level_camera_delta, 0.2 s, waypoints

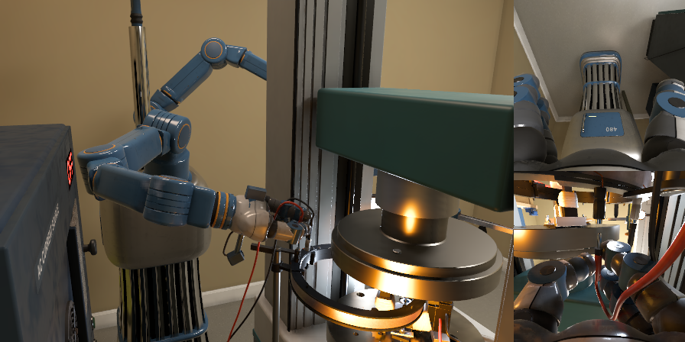R 70 255 635, 95 25 17, -16 -7 99, 0, tips 0 -14 114, 15 9 119, -16 7 119. L 131 272 1498, 0 100 0, 36 0 -93, 115, tips 0 72 116, 15 -71 117, -15 -71 117. Camera 292, 0 25 97, 100 0 0

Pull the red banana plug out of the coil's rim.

R501502475502509498500t500512493i500486492m500488493 L500500500
